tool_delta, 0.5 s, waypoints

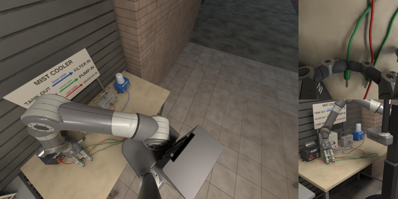R -540 897 85, 0 100 0, 63 0 -78, 1, tips 0 -15 157, 30 107 170, 0 10 159, -30 107 170. Base. Camera 918, 0 84 53, 100 0 0

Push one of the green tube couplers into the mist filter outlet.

R500500480500500500499t500502500i500499500m500497499r500499501 B500500500
